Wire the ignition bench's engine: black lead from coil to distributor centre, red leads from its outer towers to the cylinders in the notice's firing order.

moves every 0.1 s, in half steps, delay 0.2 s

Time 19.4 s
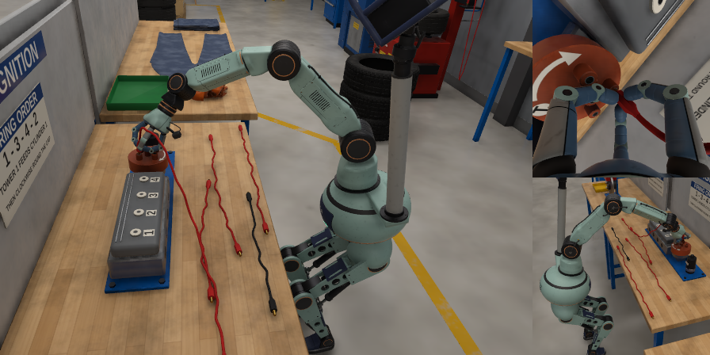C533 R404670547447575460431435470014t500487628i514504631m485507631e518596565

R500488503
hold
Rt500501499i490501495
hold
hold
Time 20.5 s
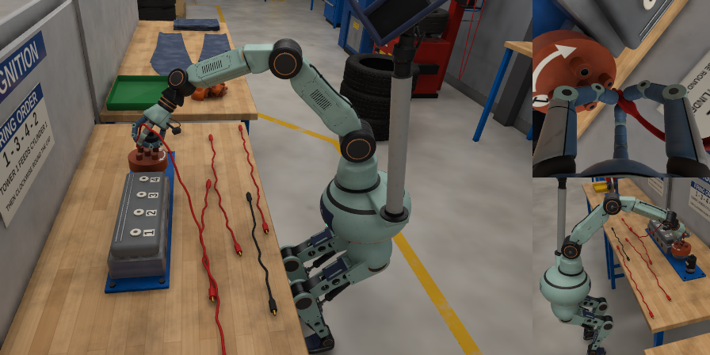C533 R404667547446574460431434470014t500487628i514504631m485507631e519594565

R504510495502500478500
R503510497502500478500
hold
R501502498t500501499
Rm508495495
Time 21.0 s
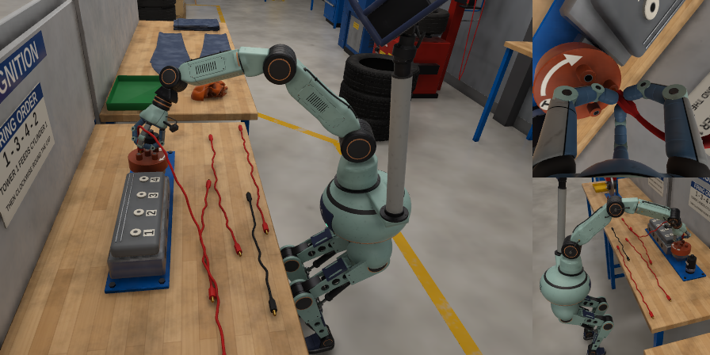C533 R405668547458582462422446470014t500487628i514504631m485507631e515599565

Ri490501496
hold
Ri491501496
hold
Ri491500495m509497495
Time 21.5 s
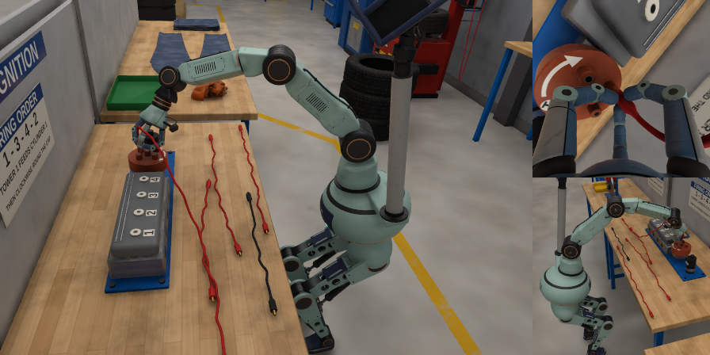C533 R405669546459583462421447470014t500487627i513505632m484506631e515599565

hold
R497500500
R494502501
R489508501
R486510501
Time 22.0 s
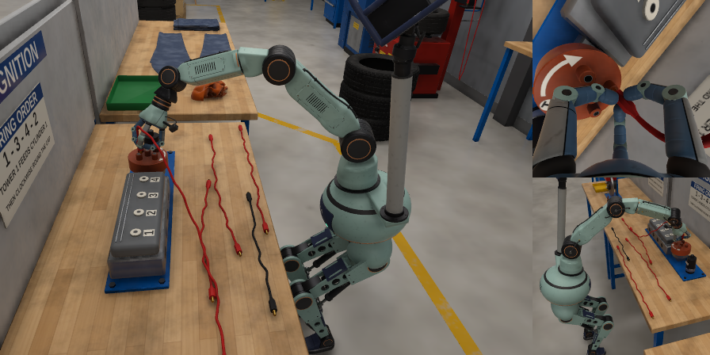C533 R405669547459583462421447470014t500487627i513505632m484506631e514600565

R493510502
R499512502
R501516498
R501520498i492498496
R501522498m509496496
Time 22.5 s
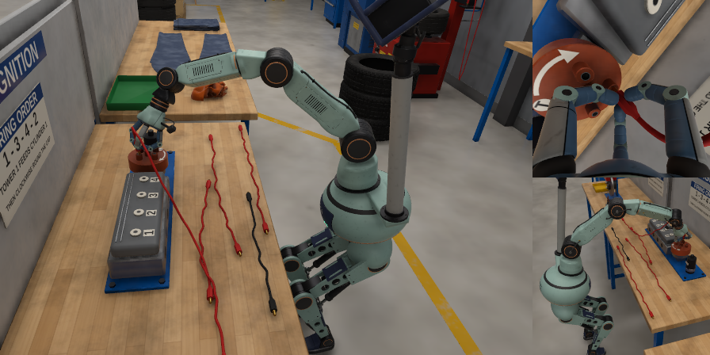C533 R403670547459583462421447470014t500487626i513506631m485507631e513602565

R500524500i492497496
Rt500500501
Rt500498503i490496495m510496495
hold
hold
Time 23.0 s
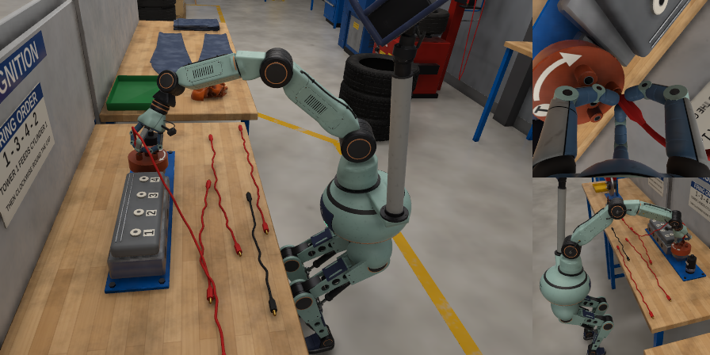C533 R403672547459583462421447470013t500488626i514506631m485507631e512602565

Rm509496495
Rt500499501
R501510498
R501500498
R500490500
R500482500i490498494
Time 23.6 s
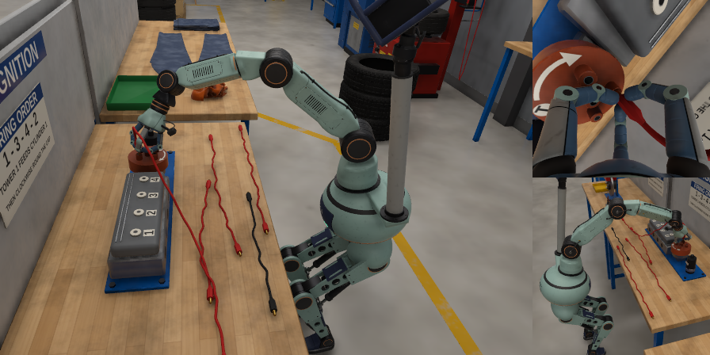C533 R403672547459583462421447470013t500488627i514505631m486507631e512602565

R502480501i490500495
R502488501
hold
hold
R502478501
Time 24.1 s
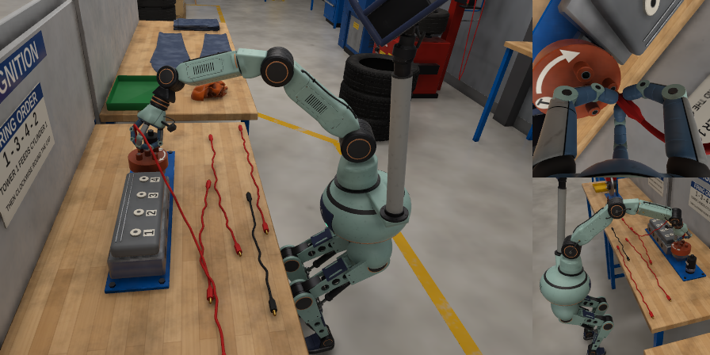C533 R403669547459583462421447470013t500486628i514503631m485506631e513601565

R506458505501500498500t500501499
R521450518508496496500
R537460534516492493500i490501494
R555474549526488488500
R571490559534486484500i490501495
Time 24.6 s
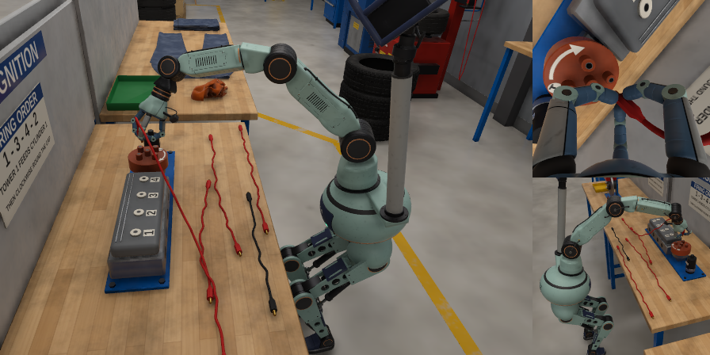C533 R407661550461585465421450466013t500486628i514503631m485506631e515598566

R578496563537484484500m509496495
R580498564538484482500
R578498565538484480500
R577500564538484480500
R575504566538484480500
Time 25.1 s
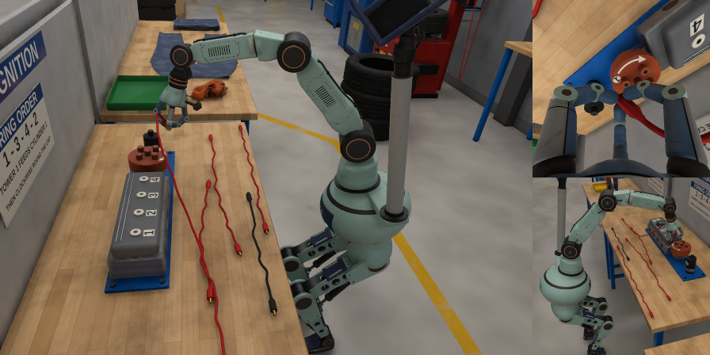C533 R427658567477597490422475443013t500487627i514504631m485506631e525589565

R574506567538484480500
R567514569537484481500m509496495
R562522573537486481500
R556530573534486481500
R549538572531486482500
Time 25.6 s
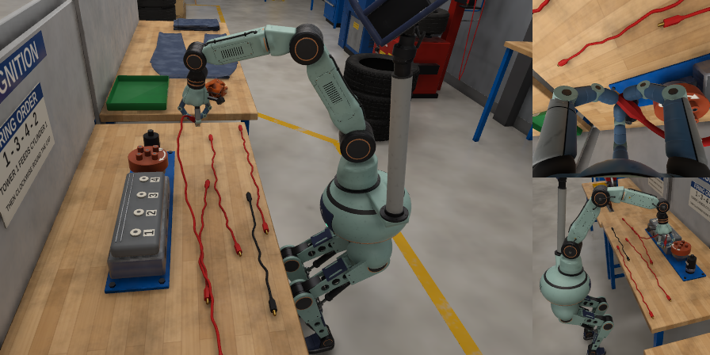C533 R447660586494598521430511430013t500487627i514504631m485506631e534582564

R544544576529486480500
R536550575525486482500
R529554574523484482500
R525556573520484483500
R525556570517482483500
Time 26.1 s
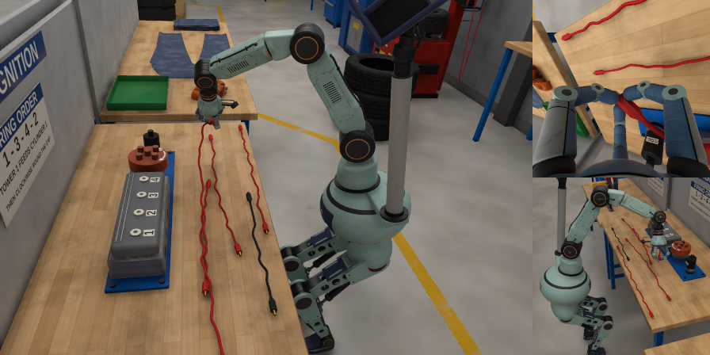C533 R459672607505589546444541428013t500487627i514504631m485506631e535582565

R526558571517482483500
R525558573515482482500
R523556572514480480500
R523554572511478481500
R525556570508480481500
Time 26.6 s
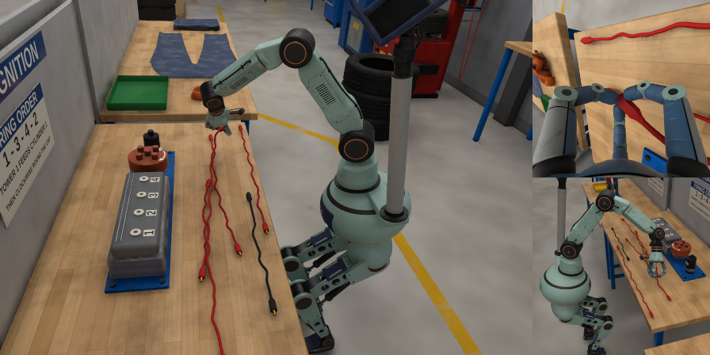C533 R466687627510579560465560428013t500487627i513505631m485506631e528587570

R521554559506482484500
R517550545503486487500m510498495
R511544527502490491500
R505538512
R502534504
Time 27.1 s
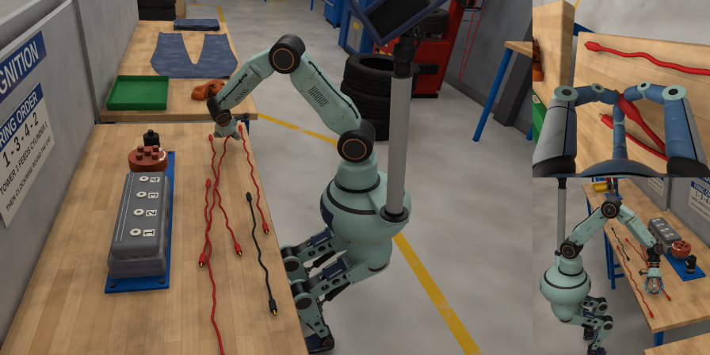C533 R472701643512574566488568427013t500487627i513505631m484505631e521594578

R500528503
R500518500
hold
R500506500i491499495m510501495
hold
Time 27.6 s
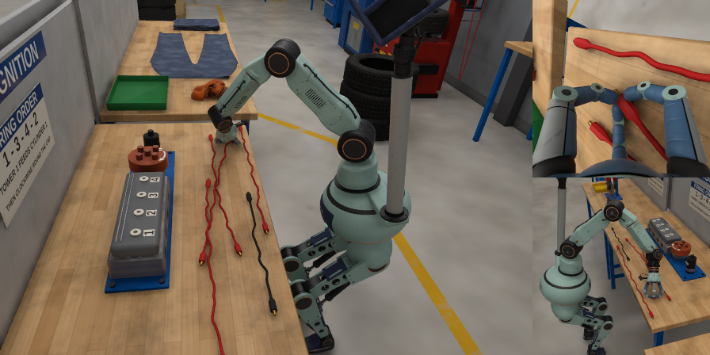C533 R472708644511573567489568427013t500486627i513505631m484503631e517598580

Ri492499495
hold
Ri494499497m507499497
R500504500t500501500i498500499m503500499
R500502500t500499500i501501500m499501500
R500500500501500498500t500497500i503502500m497502500
R500498497t500494501i504503500m495503500
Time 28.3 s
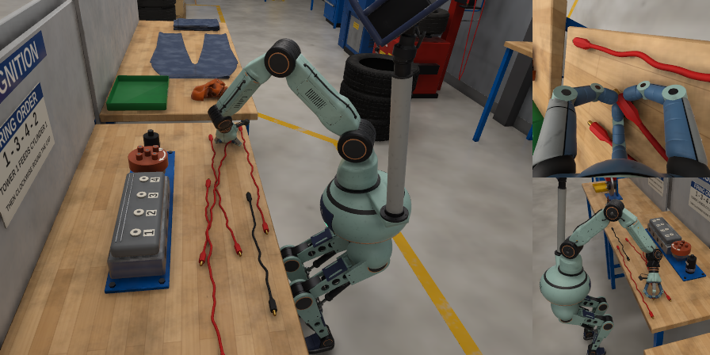C533 R472708644511574567489568427014t500486628i513504631m484503631e518598580

R499484489t500489503i509507500m493508501
R498468477t500492504i508508501m492509502
R495458462i504505501m497507501
R494456448498498499500m500503501
R492466428497496500500t500499501
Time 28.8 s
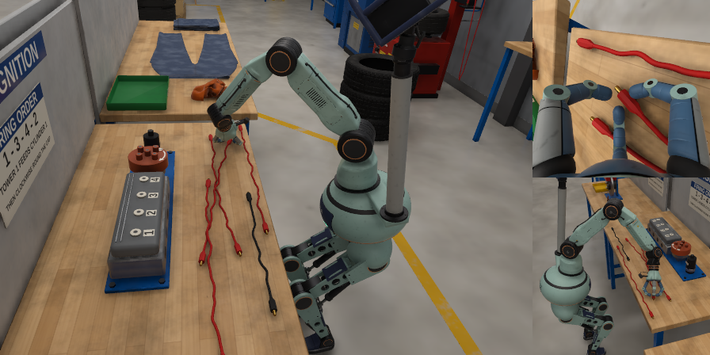C533 R472704642511573567489568428032t500476630i522511632m477510632e519596578

R493482408497494500500m501500500
R495494397496492499500
R493500393494490501500
R493502393494490501500
R495502394494492501500
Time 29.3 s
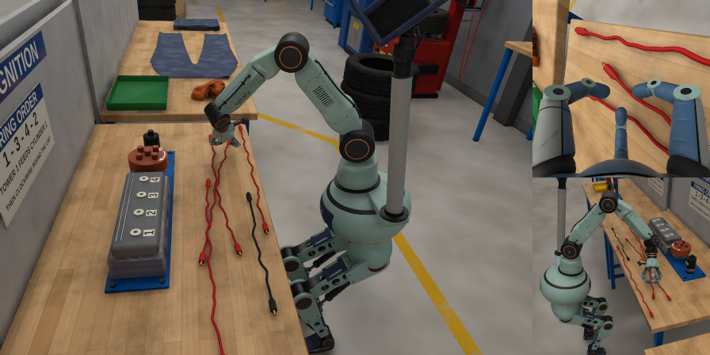C533 R470697620508575566493566426036t500474632i522513632m477513633e524590568

R495502391494492501500
R496502392494490501500
R495502391494490501500
R495502397494492501500
R495504415494492501500
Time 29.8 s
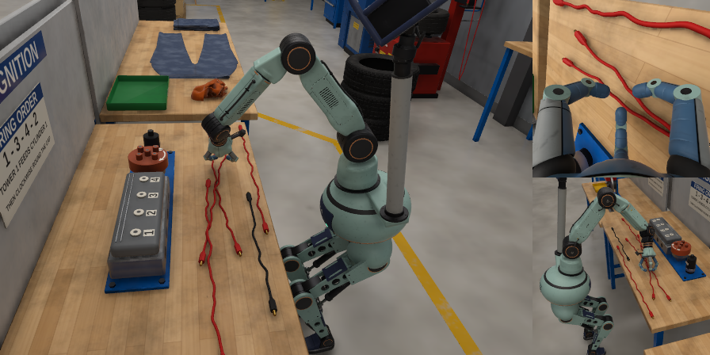C533 R468698590501578563499563422036t500474632i522513632m477513633e527588556

R498502441
R497500469497498500500
R499502489
R500502497
R500500500
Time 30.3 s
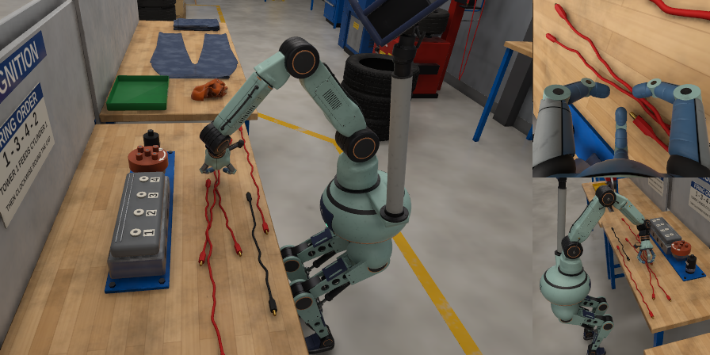C533 R467698571497580561503561421036t500474632i522513632m477513633e527588549

hold
hold
R496514517
R490526534
R490534534
R495534525
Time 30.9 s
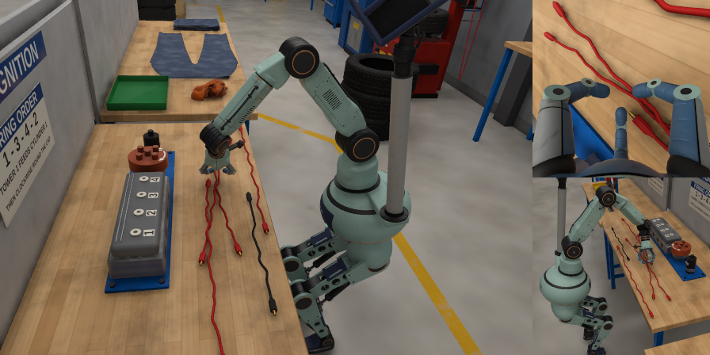C533 R466699572497580560503560420036t500474632i522513632m477513633e527589550

R506528515
R518520507
R533510504
R544504503
R547502503
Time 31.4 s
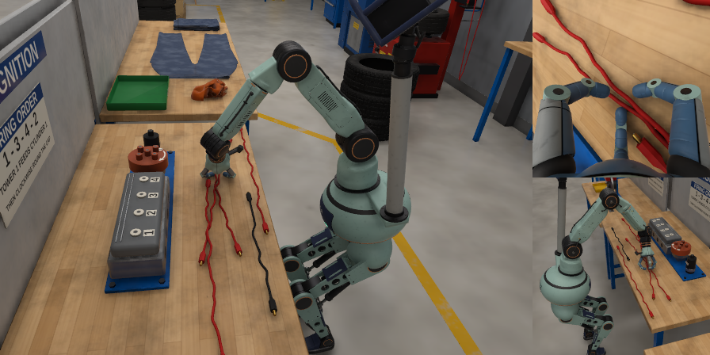C533 R467707578497580560503560420036t500474632i522513632m477512632e523592551

R544498503m501502501
R528478497m501503501
R507458488
R486456470m500501500
R469464453m500499500
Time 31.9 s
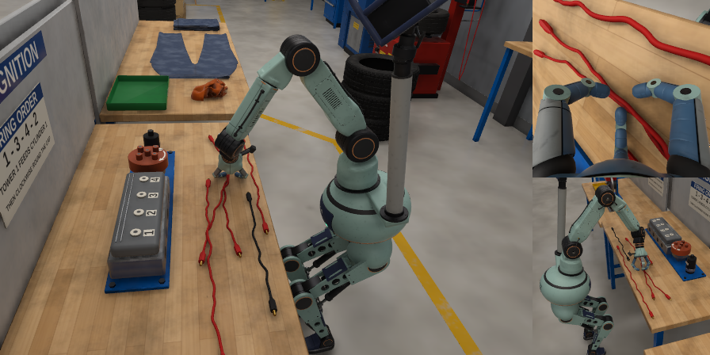C533 R477707578497580560503560420036t500474632i522512632m477512632e529587552

R457480443500498500500
R450494435
R448500431
R450500432500498500500
R459500443
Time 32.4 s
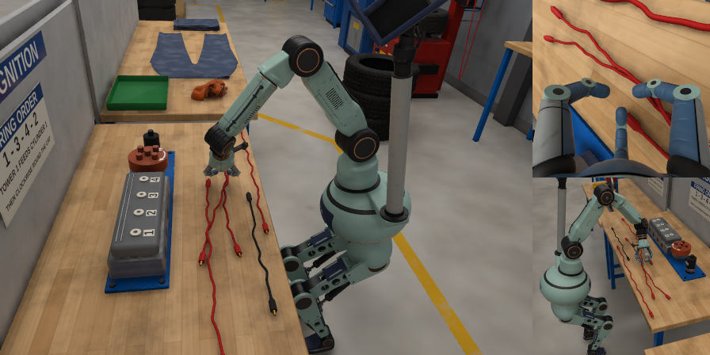C533 R469698565496580560504560420035t500474632i522512632m478513633e529588547

R468500457500498500500
R482500477
R492502491
hold
hold
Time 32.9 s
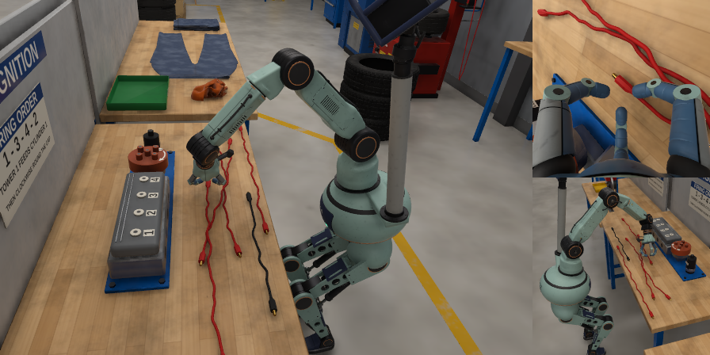C533 R459698552496580560505560420035t500474632i522512632m478513633e523595541

hold
R498512512t500501499i498499499m502499499
R496526523t500504498i495497497m505497497
R497534526t500501499i498499499m502499499
R498536524t500504499i495498498m505497498
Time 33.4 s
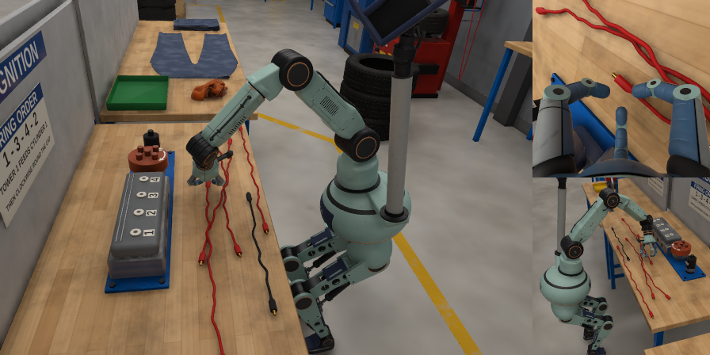C533 R458700553496580560505560420034t500475632i521512632m479512632e522595541

R500530516t500500501i500500501m500500501
R501522508t500503500i496498499m504498499
R500512503t500500501i500500501m500500501
Ri502501502m498501502
Rt500499501m496502502
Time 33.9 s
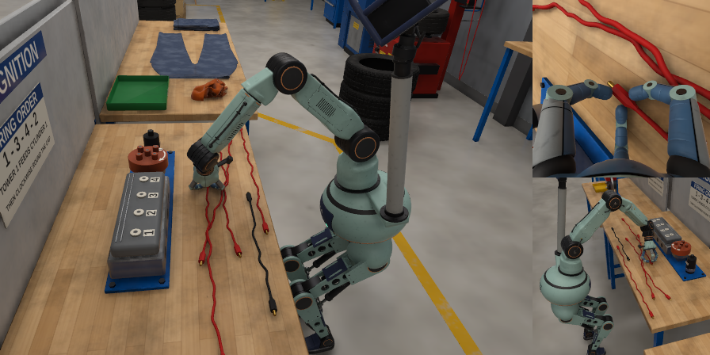C533 R458708557496580560505560420025t500478631i517510630m483510631e519598542

Rm496502502
Rm497502502
R499502502t500505500i496498500m503499501
R502508501
R502514501t500505500i496498500m505498500
R502514501t500499500i496498500m505499500
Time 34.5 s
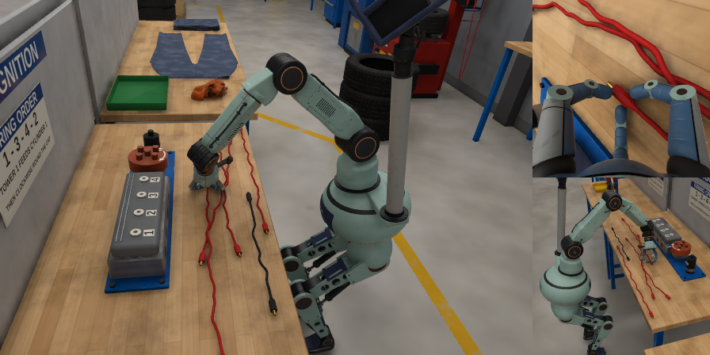C533 R458708557496580560505560420027t500479632i519511633m481510633e518599542

Ri500501500m505499500
Ri499500499m502501499
Rt500503499i496500498m504501498
Rt500504499i495500498m504501498
hold
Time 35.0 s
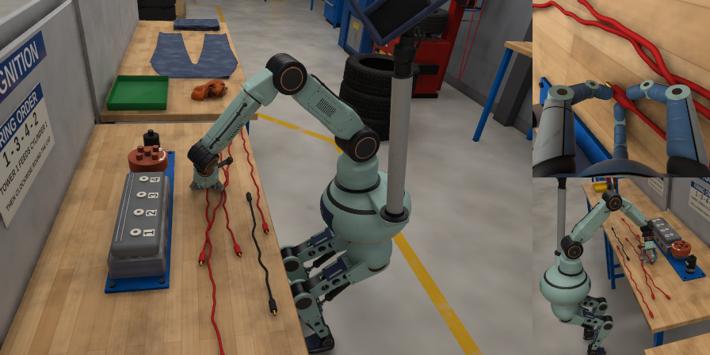C533 R458708557495580560505560420021t500479632i516507632m485506633e518599542

hold
Rm504500498
hold
R500508503
R500498503
R500486503
R502472501i496499498
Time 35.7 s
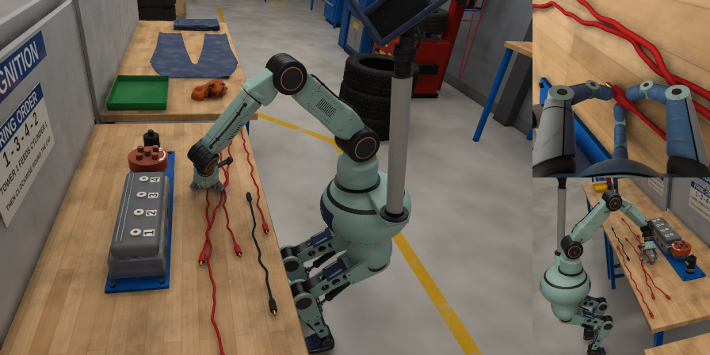C533 R458708557496580560505560420020t500480631i515507632m485506632e518599542

R500464500i495498497m505499497
R500460500t500501499i494497497m506498497
R500462500t500502499
R500476500i493497496m507498496
Ri493498496
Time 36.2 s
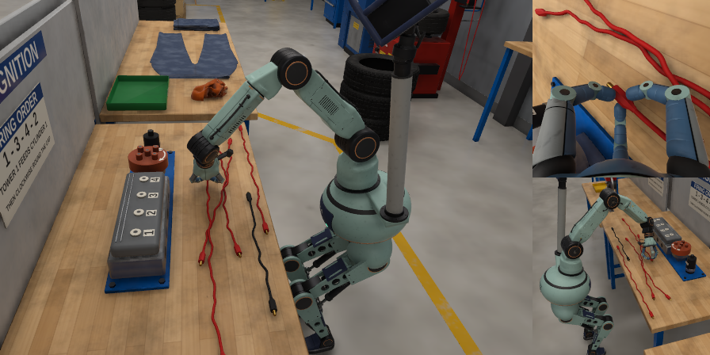C533 R458700558496580560505560420017t500483631i515507632m485507632e522595543

hold
hold
R491478498490512502500t500503499i490497494m510497494
R483454499481524505500m511496494
R474428499468532507500m511496493
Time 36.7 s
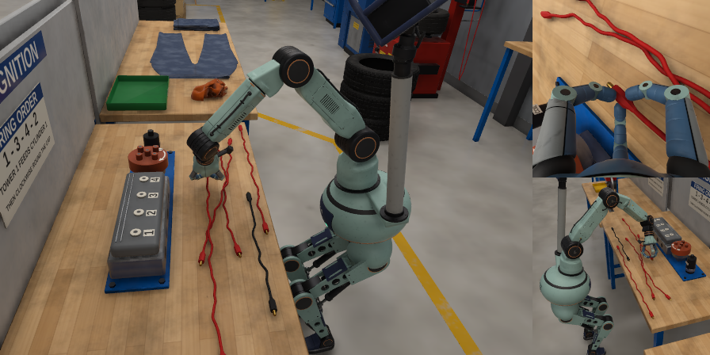C533 R458697558497580559504560420016t500484630i515507631m485506632e523594544

R466410497458538509500i489497494
R463398498450540513500t500501500
R460400498446538518500i489497493
R453410500444534523500
R446424499441530527500i489498493m512496492
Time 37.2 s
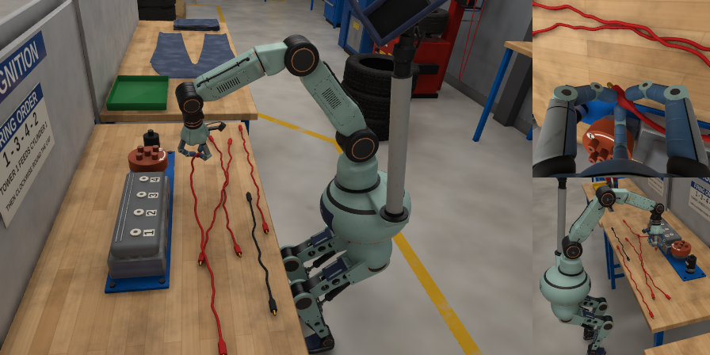C533 R450675556502596527471526408015t500485629i515506632m485506632e528588552

R439442498442528532500
R430458499443530533500i488498493
R425476500448536534500m512497492
R420492499452542536500t500500501
R419502494456546534500
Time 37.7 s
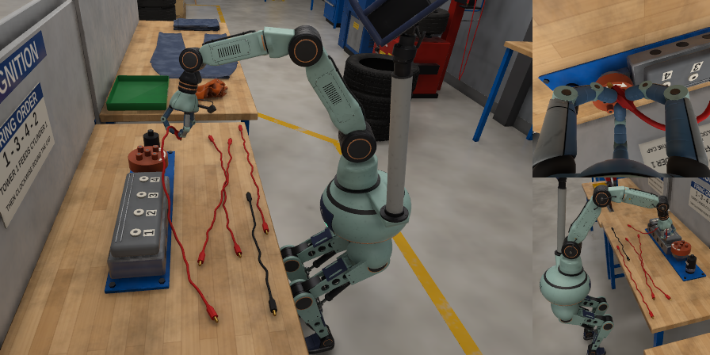C533 R433658554475594477446467422015t500485629i515506632m485506632e533583562

R418508492463546529500i488499492
R423518486475538521500
R434526479484526513500
R448526475
R462524476499504502500i487500492
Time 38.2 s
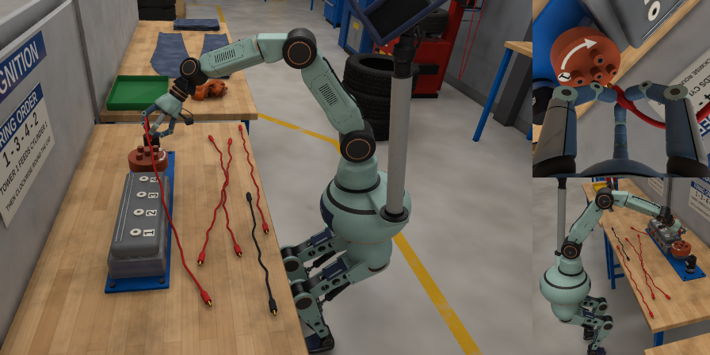C533 R411659551442574465437433461015t500485630i515506632m486507632e529586565

R479516485
R491508492
hold
R500502500499500502500
Rt500500501
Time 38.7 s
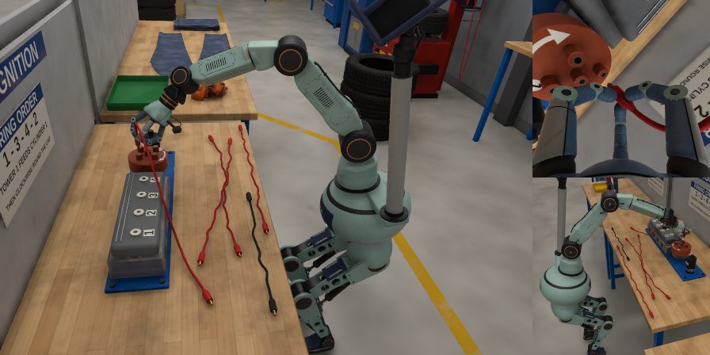C533 R403662547440572466437431465016t500485630i514506631m485507632e522591564

hold
Ri487500492
Rm512496491
R504508498495500496500
R507516498492500494500
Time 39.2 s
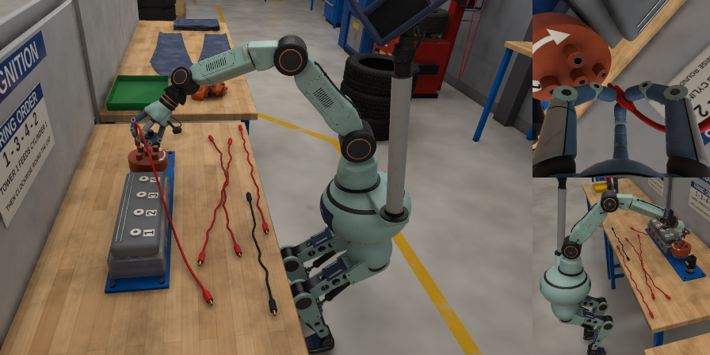C533 R403662548439572466438430465016t500484631i514506631m485507632e523591564

R506520499491502492500
R506518499492500494500
R503510500495500496500
Ri487500493
hold
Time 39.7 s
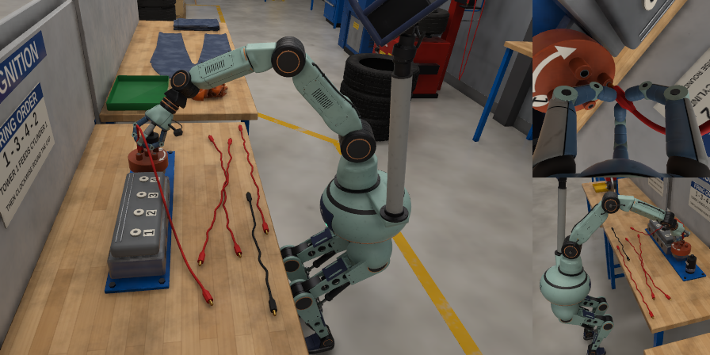C533 R405667547443572461434432469016t500484631i514507631m485507632e521592565

hold
R490504502
R483510504
R487510503
R496502502
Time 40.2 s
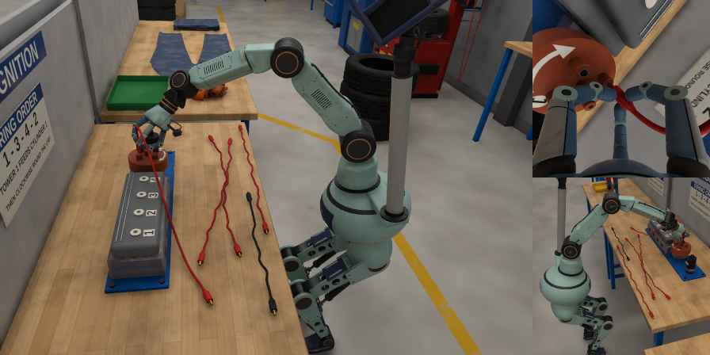C533 R403667547443573461433432470016t500484631i514507631m485507632e520593565

Ri488499493m513497491
hold
hold
hold
R501504498
R504506498
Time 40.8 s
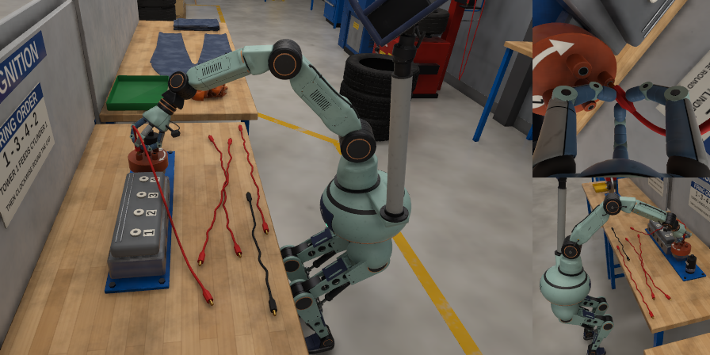C533 R402668548443573461433432470016t500484631i514508631m485507632e519595565

R504510498
R503514497
R500518497
R498520499
R500518500
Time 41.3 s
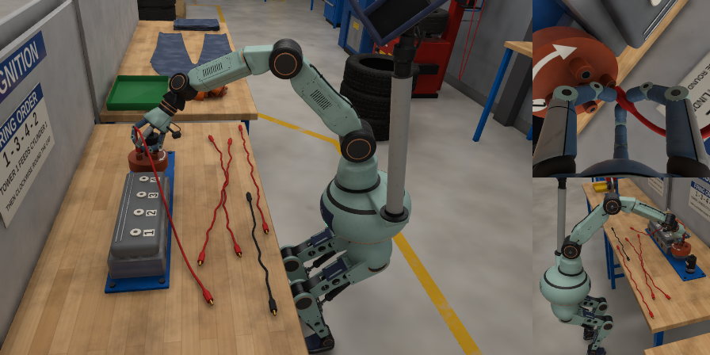C533 R403669547443572461434431470017t500484631i514508631m485508631e519594565

Rt500503497i491494495m511494494
hold
Rt500502498
Ri490495494
Rt500500501i489496494
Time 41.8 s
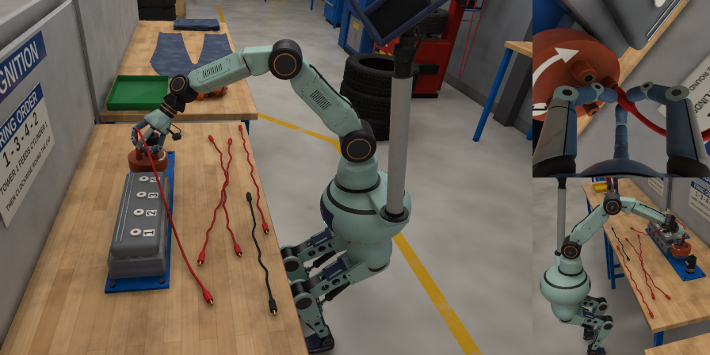C533 R403670547443572461434431470015t500486629i515508631m486508631e519595565

hold
Ri490497495m509495495
R498508499i496499498m504498498
R498504499t500499500i501500500m499500500
R498498499502498501500t500497500i502501500m498501500
R498490499503494503500t500495500i503502500m497502500
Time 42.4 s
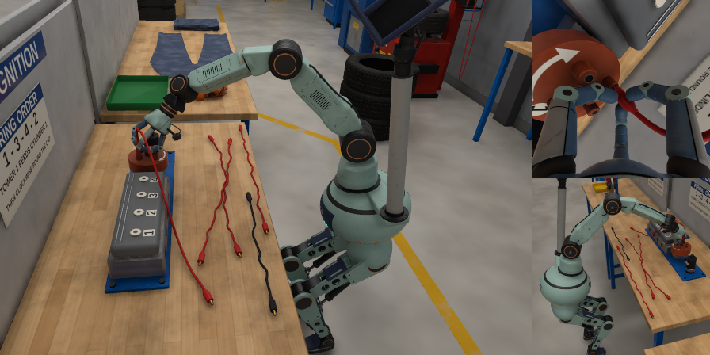C533 R403670547443572461434431470015t500486629i515507631m486508631e519595565

R497480500508490506500
R497472503511486509500t500498500
R499478502508490506500t500499500m499501500
R500492500503496503500t500498502i501501501m498501501
Rt500497503i501502501
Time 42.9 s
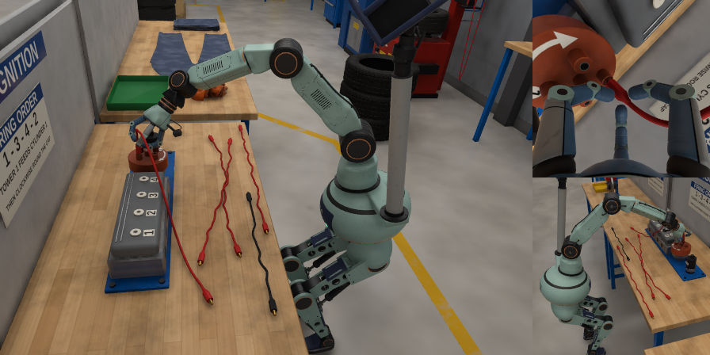C533 R403666547443572461440431460024t500481629i518509631m483510631e520594565

hold
Rt500498502i501501501
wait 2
Rt500499500
hold
Rt500505500i496498500m503498501
R501500498
R503500497t500505500i495498500m504498500
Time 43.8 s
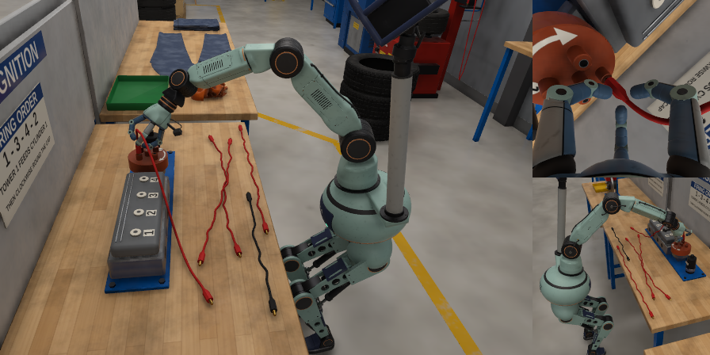C533 R403665547442572461441431459029t500477633i520511633m481511632e520594565

R503500497t500504500i496498500m505497500
Rt500498500i496498500
Ri496497500m504498500
Ri496497500m505497500
Rt500499500i496497500
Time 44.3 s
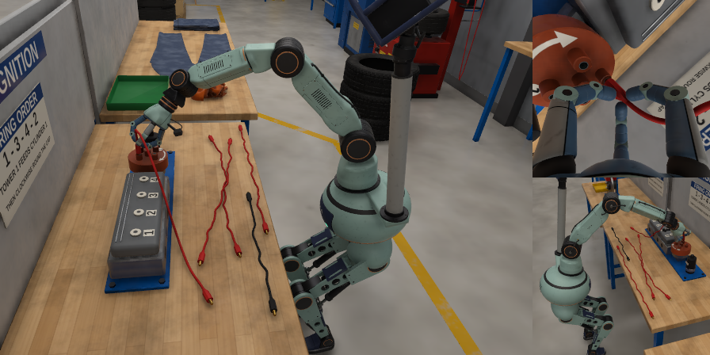C533 R403665547442572461441431459016t500482633i513508633m487507633e520593565

Ri500500499m502499500
Rt500504498i496499497m503498497
R500502500t500507497i492496494m507496494
Rt500509496i488494492m511494492
Rt500508496i488494492m511494492
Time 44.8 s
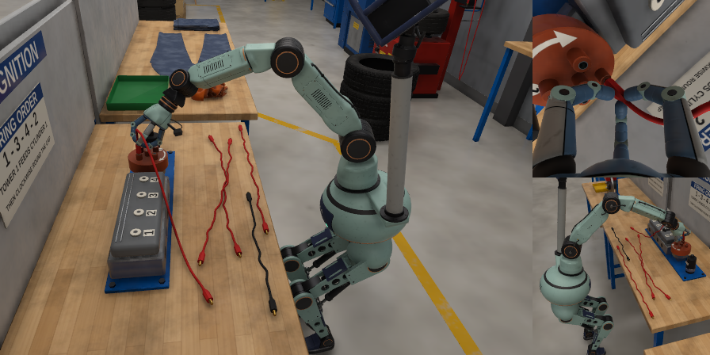C533 R403665547442572461441431459013t500482632i512506633m490506633e520593565

hold
Ri488494491m512493491
hold
hold
R497506500
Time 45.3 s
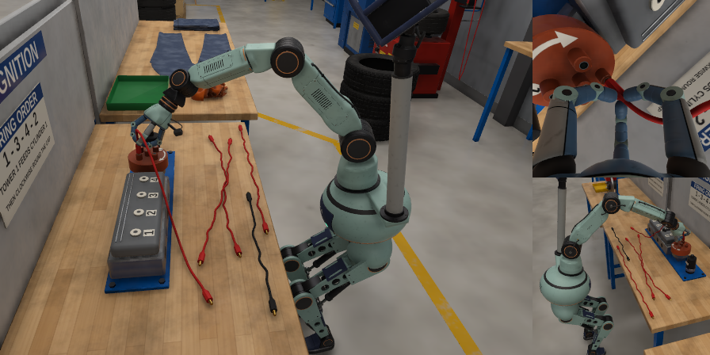C533 R403665547442572461441431459011t500485630i511506633m489506633e520593565

R496510502t500509495i484491487m516491487
R497516503t500509495i483491486m517490486
R497522503
R499526502t500504499
R499532502t500502501i482491487
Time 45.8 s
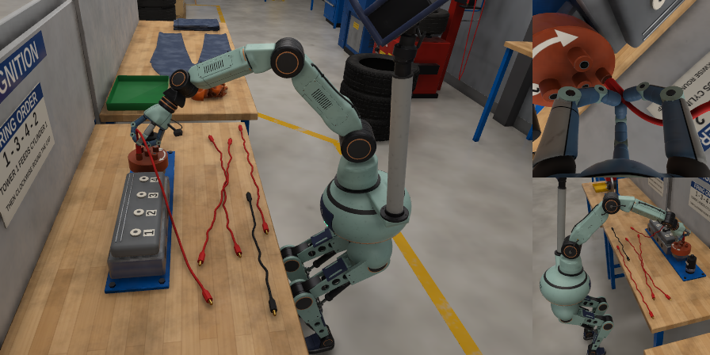C533 R403666547442572461441430459005t500492626i511505632m489505633e520593565

R499536502
R500542500m518490486
R500540500t500501501i481489486
R502544501
hold
